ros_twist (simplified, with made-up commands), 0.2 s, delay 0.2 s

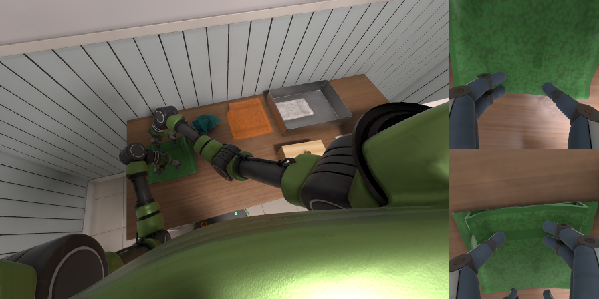R 577 156 53, 0 0 -100, -7 -100 0, 54, tips 0 -36 145, 12 35 147, -12 35 146. L 426 167 53, 0 0 -100, -7 -100 0, 53, tips 0 36 146, 12 -35 147, -12 -35 147. Base. Camera 92 -17 835, 41 -13 -90, -31 -95 0

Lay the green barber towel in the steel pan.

right_twist: {linear: {x: 0.003, y: -0.006, z: -0.059}, angular: {x: 0.00, y: 0.00, z: 0.00}}
right_gripper: {position: 0.054}
right_thumb: {thumb_x: 0.000, thumb_y: 0.000, thumb_z: 0.000}
right_index: {index_x: 0.000, index_y: 0.000, index_z: 0.000}
right_middle: {middle_x: 0.000, middle_y: 0.000, middle_z: 0.000}
left_twist: {linear: {x: 0.001, y: 0.004, z: -0.058}, angular: {x: 0.00, y: 0.00, z: 0.00}}
left_gripper: {position: 0.054}
left_thumb: {thumb_x: 0.000, thumb_y: 0.000, thumb_z: 0.000}
left_index: {index_x: 0.000, index_y: 0.000, index_z: 0.000}
left_middle: {middle_x: 0.000, middle_y: 0.000, middle_z: 0.000}
cmd_vel: {linear: {x: 0.000, y: 0.000}, angular: {z: 0.00}}
